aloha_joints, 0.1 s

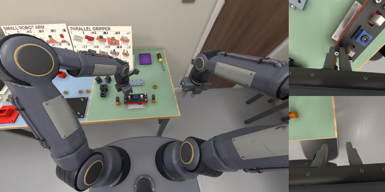R joints 13 1 16 119 -23 63 14, 337 -249 172, 0 0 -100, 0 -100 0, 40. L joints -22 36 -1 106 -25 49 -22, 428 78 76, 0 0 -100, -88 -48 0, 9. Torso joints 431. Base. Head -4 58. Camera 41 -6 670, 53 -4 -85, -7 -100 0
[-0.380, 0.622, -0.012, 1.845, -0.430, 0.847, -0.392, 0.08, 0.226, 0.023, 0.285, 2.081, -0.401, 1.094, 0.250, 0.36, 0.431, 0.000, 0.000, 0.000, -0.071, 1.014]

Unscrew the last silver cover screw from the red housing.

[-0.401, 0.620, -0.040, 1.845, -0.410, 0.844, -0.296, 0.00, 0.226, 0.023, 0.285, 2.081, -0.401, 1.094, 0.250, 0.36, 0.431, 0.000, 0.000, 0.000, -0.072, 1.013]
